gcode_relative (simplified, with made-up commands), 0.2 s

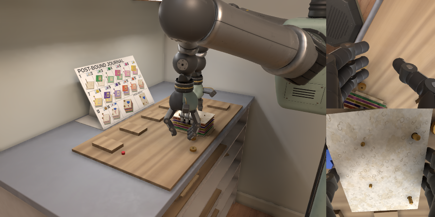R 449 -4 938, 0 -1 -100, 2 100 -1, 115, tips 0 -68 145, 23 64 147, 0 65 147, -23 65 147. L 374 268 991, 0 0 -100, 90 44 0, 34, tips 0 27 145, 23 -25 147, 0 -25 146, -23 -24 146. Base. Camera 49 948 1373, 47 -80 -37, -86 -51 1

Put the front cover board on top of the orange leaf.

T1 G91 G1 X0.0 Y0.0 Z0.0 A0.0 B0.0 C0.0 S100.6
T1 M100 (thumb) 0.0 -4.3 -2.2
T1 M100 (index) 0.0 2.5 -0.2
T1 M100 (middle) 0.0 2.3 -0.3
T1 M100 (ring) 0.0 2.5 -0.2
T2 G91 G1 X-1.9 Y-8.8 Z-7.5 A-0.1 B0.1 C3.3 S33.7
